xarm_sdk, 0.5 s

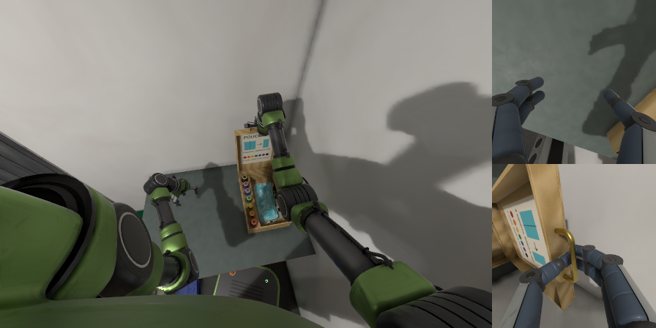R 735 93 447, 68 29 -67, 62 26 74, 0, tips 0 -7 144, 12 2 145, -12 3 144. L 406 407 167, 0 0 -100, 73 -68 0, 89, tips 0 53 146, 12 -53 147, -12 -52 147. Base. Camera 107 18 1016, 56 12 -82, 22 -98 0
right.set_servo_cartesian([735.3, 93.0, 446.7, 132.3, 0.1, 112.9])
right.set_gripper_position(0)
right.move_thumb(0.0, -6.9, 143.5)
right.move_index(11.5, 2.5, 144.7)
right.move_middle(-11.5, 2.9, 144.5)
left.set_servo_cartesian([406.1, 406.6, 167.0, 179.8, 0.1, 46.9])
left.set_gripper_position(599)
left.move_thumb(0.0, 53.4, 145.8)
left.move_index(11.5, -52.6, 146.7)
left.move_middle(-11.5, -52.3, 146.9)
base.move(0.0, 0.0, 0.0)

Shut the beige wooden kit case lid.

right.set_servo_cartesian([682.9, 70.9, 453.2, 124.2, 0.2, 112.9])
right.move_thumb(0.0, 5.5, 137.5)
right.move_index(11.5, -4.5, 141.7)
right.move_middle(-11.5, -2.3, 142.0)
left.set_servo_cartesian([406.0, 406.6, 167.0, 179.9, 0.1, 46.9])
left.set_gripper_position(602)
left.move_thumb(0.0, 53.7, 145.8)
left.move_index(11.5, -53.0, 146.7)
left.move_middle(-11.5, -52.7, 146.9)
base.move(0.1, 0.1, 0.0)
